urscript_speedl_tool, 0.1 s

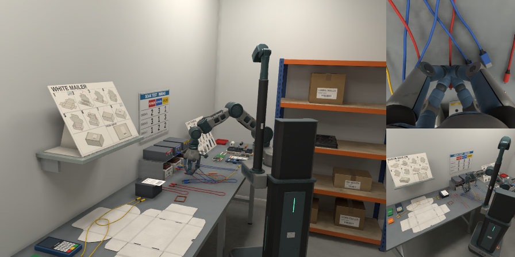R 4 681 1960, -8 100 4, -96 -6 -27, 0, tips 0 -8 157, 8 0 158, 0 10 158, -10 0 159. Base. Camera 731, 1 20 98, 100 -3 0

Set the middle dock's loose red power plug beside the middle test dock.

speedl(in_tool([-0.092, 0.012, 0.008, -0.01, 0.02, -0.26]), a=5)
rq_move(255)
set_thumb([0.000, 0.000, 0.000])
set_index([0.000, 0.000, 0.000])
set_middle([0.000, 0.000, 0.000])
set_ring([0.000, 0.000, 0.000])
set_base([0.000, 0.000, 0.00])
